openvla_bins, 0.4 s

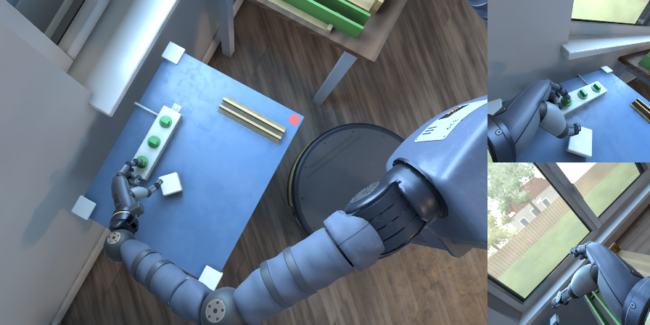R 253 -476 937, -98 18 8, -19 -98 -3, 96, tips 15 -12 123, 21 106 124, 4 106 125, -13 107 122, -28 104 102. L -245 26 1143, 50 -41 77, 73 67 -12, 37, tips 15 -10 124, 17 -81 126, 7 -44 74, -10 -41 66, -22 -39 59. Base. Camera 1210, 1 -10 -99

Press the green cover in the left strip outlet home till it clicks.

128 128 128 128 128 128 255 128 128 128 128 128 128 128 128 128 128 128 128 128 128 128 126 131 143 128 128 128 104 128 128 128 128 127 128 128 128 128 128 128 128 128 128 128 128 128 128
